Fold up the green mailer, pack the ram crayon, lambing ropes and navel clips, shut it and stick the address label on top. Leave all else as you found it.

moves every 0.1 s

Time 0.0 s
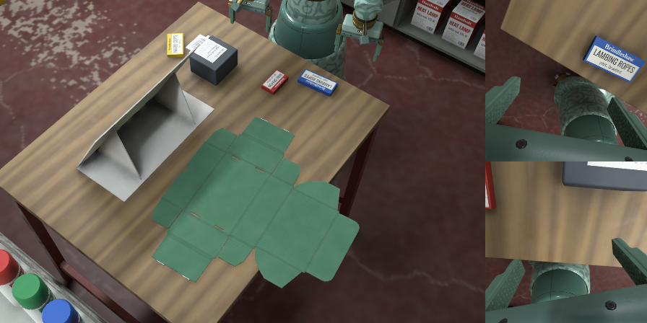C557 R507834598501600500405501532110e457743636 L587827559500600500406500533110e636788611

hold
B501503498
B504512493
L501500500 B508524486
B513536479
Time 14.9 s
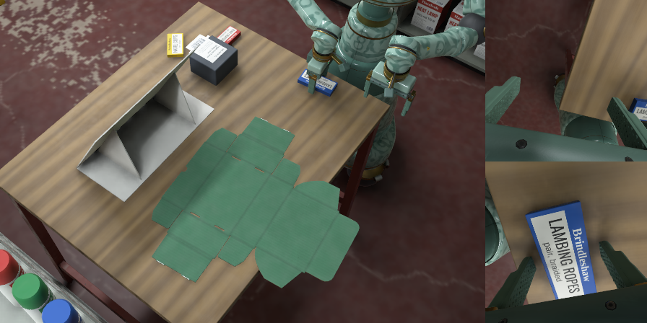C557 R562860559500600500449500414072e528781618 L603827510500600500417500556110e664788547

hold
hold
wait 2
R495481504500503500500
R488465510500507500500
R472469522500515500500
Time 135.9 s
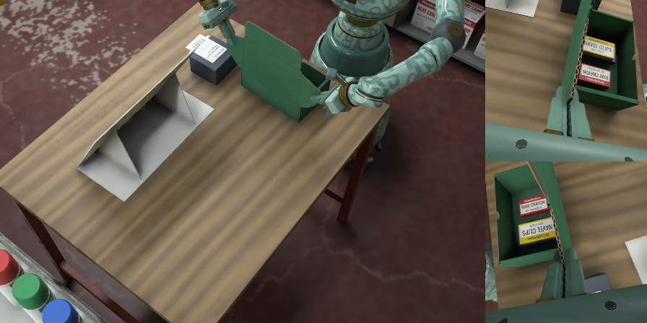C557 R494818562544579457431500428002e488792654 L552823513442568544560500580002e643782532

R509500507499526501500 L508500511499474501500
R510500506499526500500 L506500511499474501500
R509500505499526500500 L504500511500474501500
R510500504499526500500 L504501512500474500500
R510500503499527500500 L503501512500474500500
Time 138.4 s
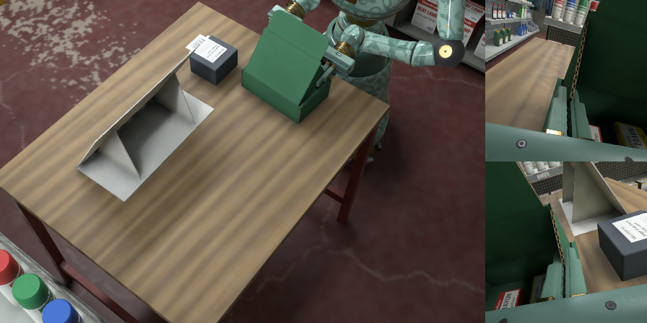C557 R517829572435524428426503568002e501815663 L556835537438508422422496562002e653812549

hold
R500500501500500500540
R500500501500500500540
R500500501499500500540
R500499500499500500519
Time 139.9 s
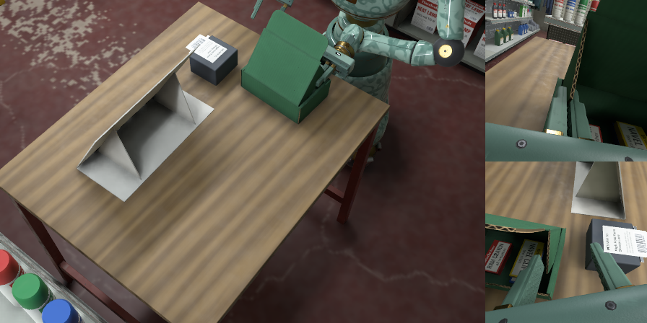C557 R515814582459564435409473531060e487797666 L556835537438509422422497562002e652812549

R480470506536478500500
R482469504536477500500
R491468495534475499500
R504469483530473498500
R518473471525472498500
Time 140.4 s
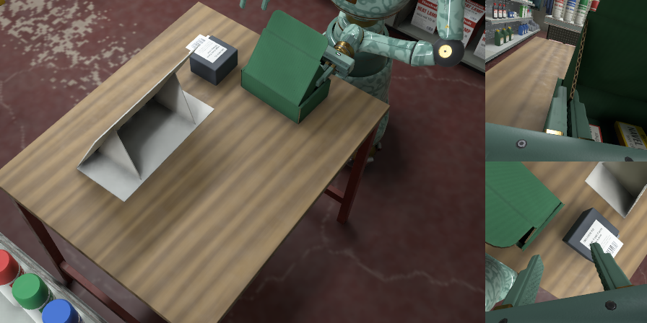C557 R509799580480594471409472470060e481771653 L556835537438509422421497562002e652812549

R531477461520472497500e527474440
R537484457515473496500e535484441
R537493458512475496500e539491447
R529508469509481497500e533504462
R516528485504491499500e518523483
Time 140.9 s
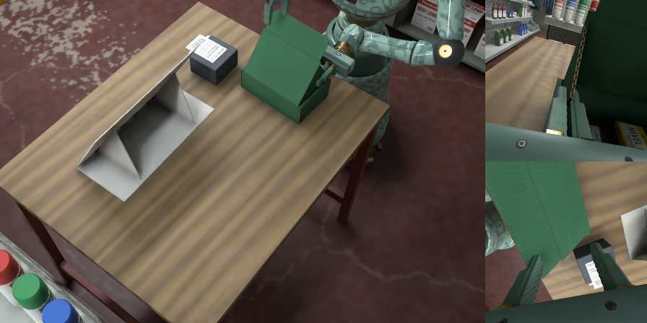C557 R526793560494600493432491427060e498762625 L556835537438509422422497562002e652812549

R507536500499498502500e503532501
R508531510495500504500
R511524513494500504500
R511525513496500503500
R507529509
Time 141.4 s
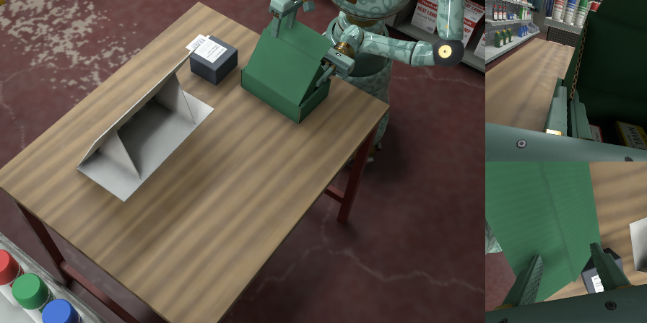C557 R530807563489599488435484426059e498775627 L556835537438507422421497562002e652812549

R503531504503500497500
R499529499507500494500
R495526495510501491500e511517496
R494520495509501492500
R496511497
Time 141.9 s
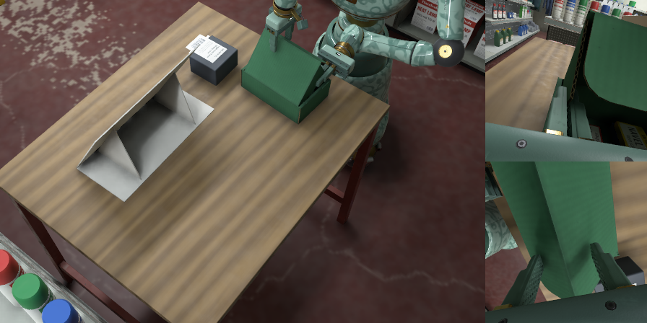C557 R530820562500600499433499425060e502783627 L556835537438508422422497562002e652812549

hold
hold
hold
hold
R498502499494500506472
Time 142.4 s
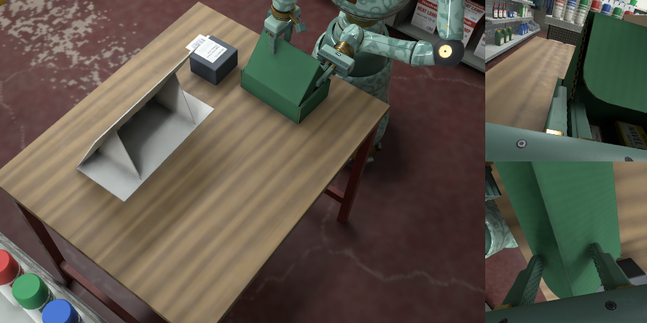C557 R529820562500600500434499425060e502784627 L556835537438509422421497562002e652812549

R496501497488500511500
R495501496485500513500
R497500496486500512500
R498501498491501508500
R498501499
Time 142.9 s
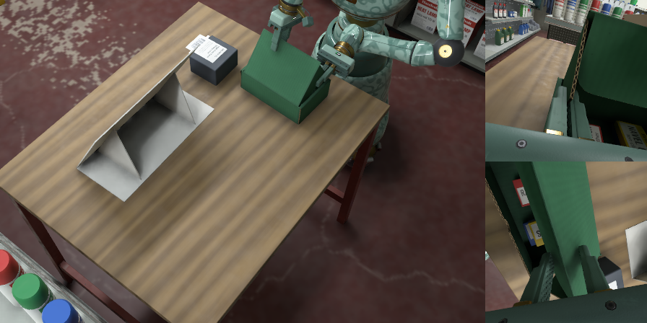C557 R528820560482596479436472428033e501788630 L556835537438509422421497562002e652812549

hold
hold
R500501500500500500514 L500500501500500501528
hold
hold
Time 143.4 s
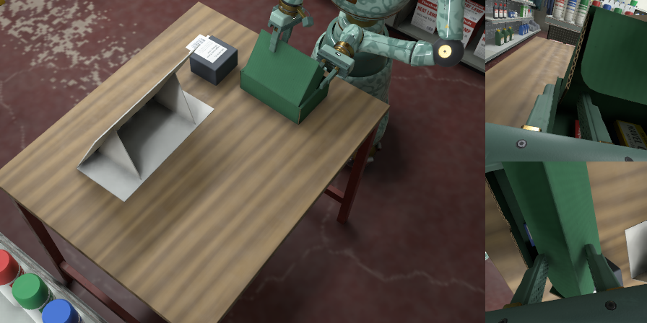C557 R528820560482596479437472428047e501788630 L556835537438509422421496561030e652812549

hold
R499501500499501500497
hold
hold
hold
R500501501501500500500 L502499502
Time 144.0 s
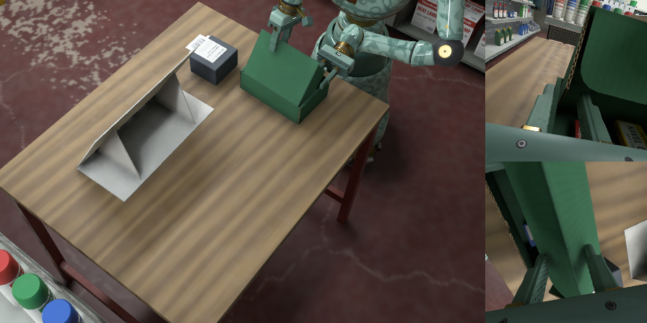C557 R527820560481596479436472428045e500788631 L556835537438509422421496562030e652812549

R501501502504500497500 L514497517e509503504
R502501503507501494500 L525495529502500498500e517505506
R502500504509501492500 L526490519512502493500e524493496
R503501504509501492500 L521485499523504487500e527476482
R504505505502500498500 L516481488529506483500e525462474
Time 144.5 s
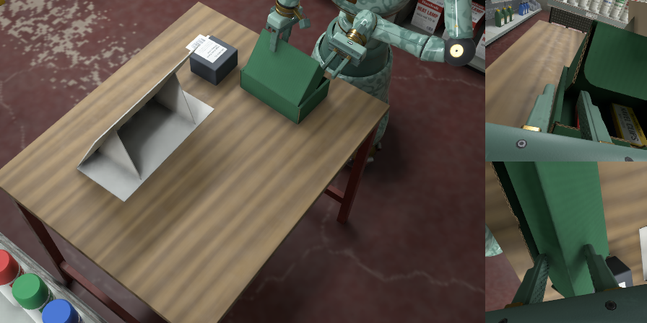C557 R528820561491599490434486426045e501785629 L566831544438527426423494563030e662809547

R506510507494500505500e500515508 L514480486530507482500e521453472
R507514508489500510500e501522512 L514479486530507482500e517448474
R507516508488500511500 L515479486531506482500e514447478
R506516507488500511503 L510479489531506482500
R506517506488500511500 L501480494530506482500
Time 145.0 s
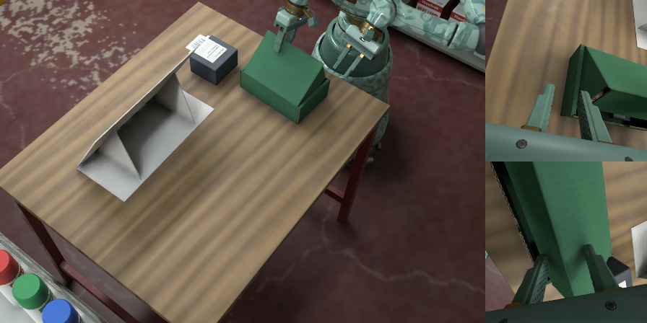C557 R531827565476593474438464430048e501794634 L573821537449578463427483566030e670784535

R505517506487500510500 L481487506525505484500
R505517505487500510497 L463496516518504487500
R504517505488500510500 L454505521511503490500
R503515504490500509500 L457511520507502493500
R502509503494500506500 L472518514
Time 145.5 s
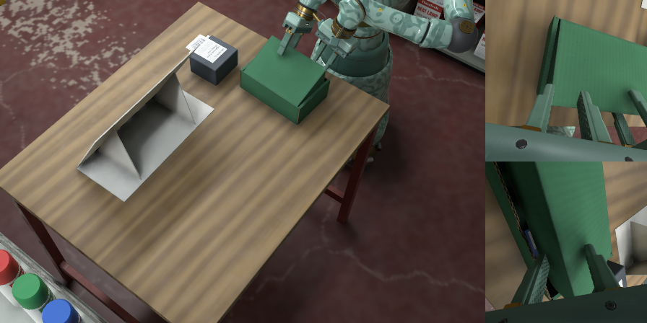C557 R533835567459579455447439441046e503804640 L556821544467594493427479565030e644779531

R502502502 L487524507502500499500
R505493505 L497528502
R509484510 L499526501
R514474516 L500515500
R517469518e499487488 L501506500
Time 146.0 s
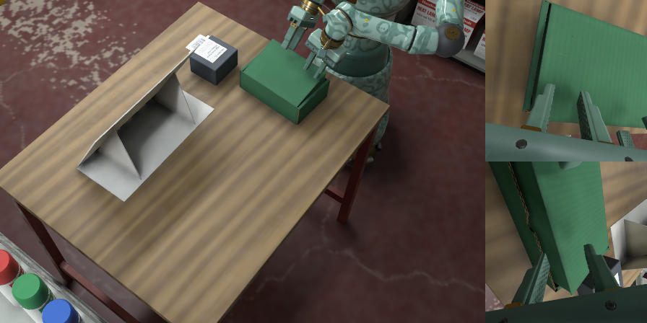C557 R537830571458578453448437442045e505805640 L552832546468595495427479565030e641785533

R512478511e495482487
R504491504500500500500
hold
hold
R500500500 L499509499
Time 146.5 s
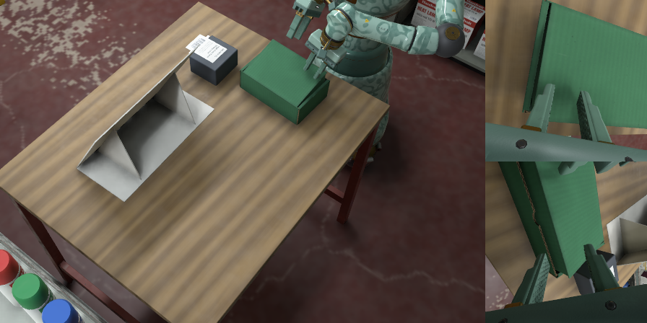C557 R540824574458578453448437442045e503801637 L552833546468594494427479565030e641785533

L499517499
L499520501
L500517501
L501515501
L501512501
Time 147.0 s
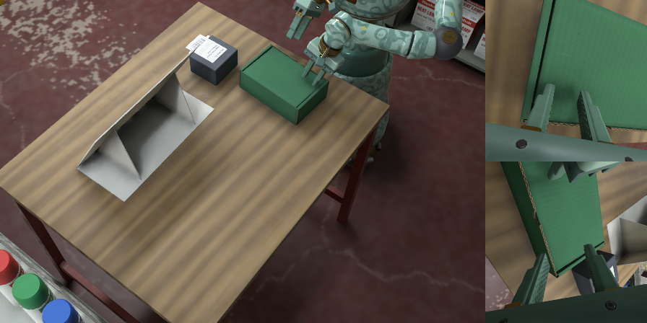C557 R540824574458578453448437442045e503801636 L552841546467594494427479565030e641790535

L501509501
hold
hold
hold
R479499505496498503495 L500491500
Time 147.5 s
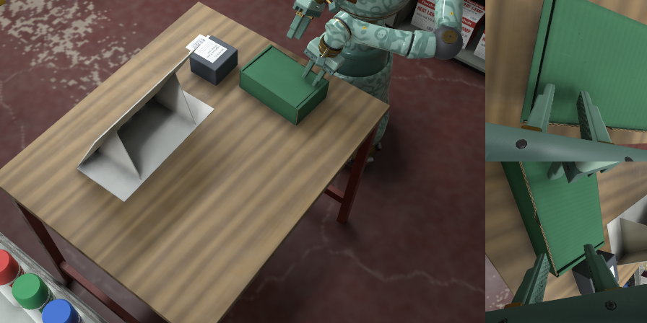C557 R540824575458578453448437442045e504801637 L552841546467594493427479565030e641790535

R458498510491496506500 L500475498501500499500
R448497514489495508500 L499467491502501496500
R450496515489495508500 L501473485504502491500
R451496513489495508500e467475554 L501481477505503487500
R451497513488496508500e472473556 L501486476506503487500
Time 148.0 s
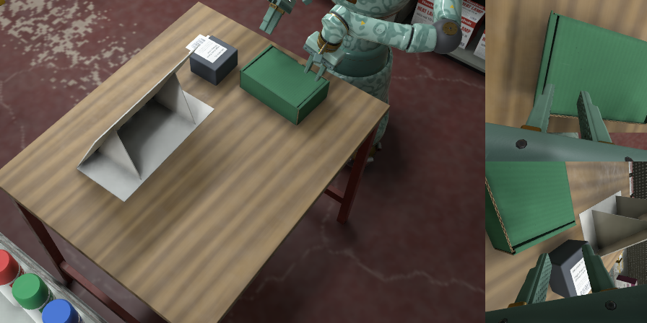C557 R516823581453562437462421451040e486795662 L553829539479598499427485566030e636780533

R451497514488496507500 L501491485504501492500
R451496514489495507500
R452495514489495508500 L501499501500500499500
R451496514489495508500 L500500500
R451497514488495508500
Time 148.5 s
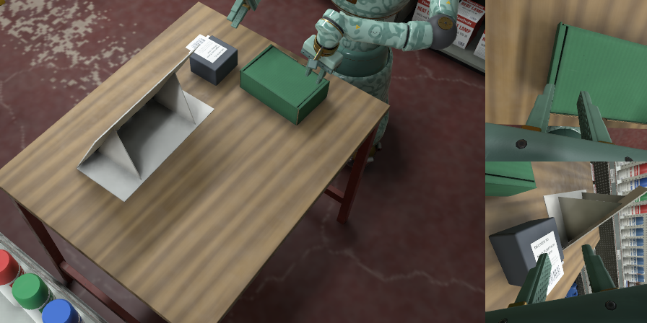C557 R489821588452540422477409467040e480782691 L553827535487599503426488566030e632777532

R452496514488495507500
R452496515489495507500
R456496514490495507500
R473498509493497505500
R491499503
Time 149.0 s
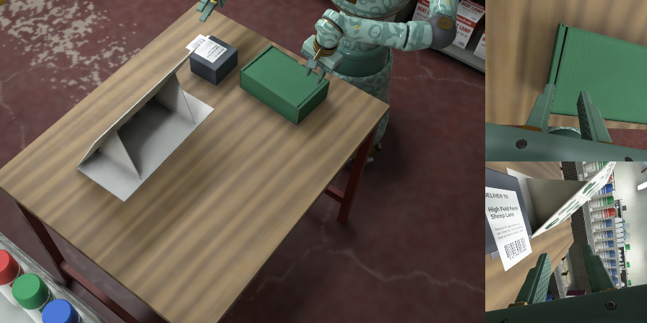C557 R466820594454520413491402482040e482777706 L552827535487599503426488566030e632777532

hold
hold
hold
hold
R488512500499499505500e499504494
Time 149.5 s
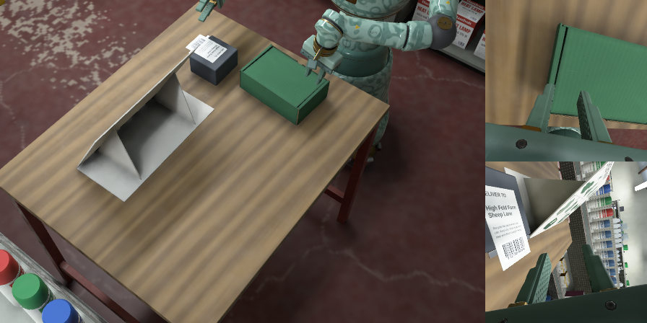C557 R466820594454519413492402483040e482777706 L553827535487599503426488566030e632777532

R475525499499499510500
R471532498498499511500
R477532498498499509500
R489533498498499505500
R501532496497500500500
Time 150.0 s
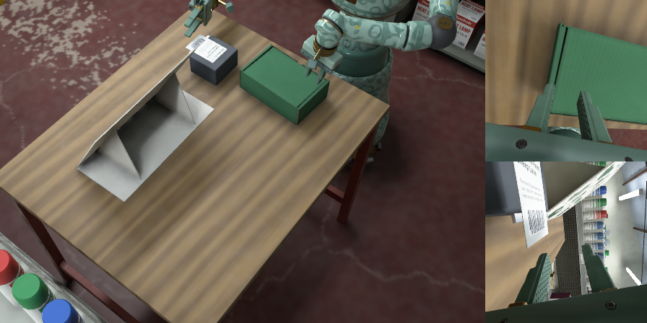C557 R455837593454509412506401487040e483786699 L553827535487599503426488566030e632777532

R510523493498500498500
R513511491499500498500
R513504491
R512501491
R508500494
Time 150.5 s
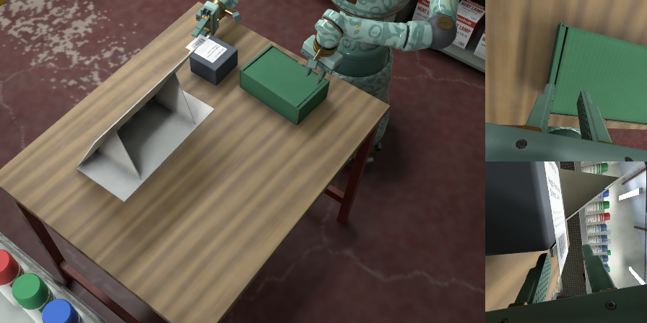C557 R461842588454508412504401489040e484793694 L553827535487599503426488566030e632777532

hold
hold
hold
R501499500500500500460
hold
hold
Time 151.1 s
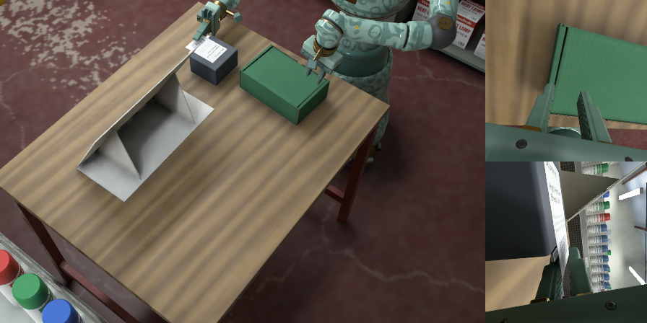C557 R461842588454508412504401489001e484793694 L553827535487599503426488566030e632777532

hold
hold
hold
R501493500503500502500e496492500
R502486499506500505500
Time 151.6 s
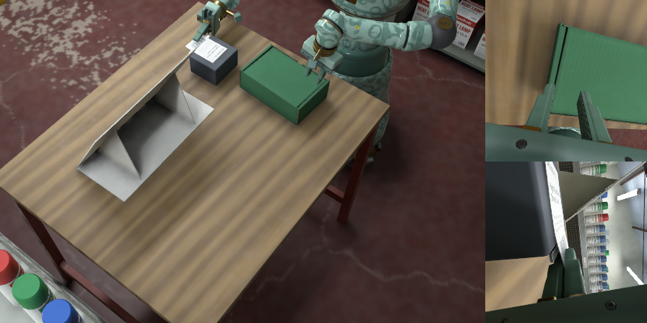C557 R461841588454507412506401489000e484792694 L553827535487599503426488566030e632777532

R503481498507500507500
R504479498507500507500
R504476497507500508500
R504474496507500508500
R506472495505500507500
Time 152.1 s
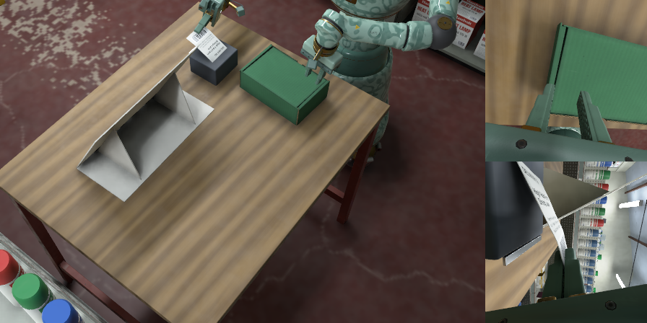C557 R464829586452512413519405477000e482785696 L553827535487599503426488566030e632777532

R507472495504500505500
R505482497502500503500
R501493499
hold
R500499500
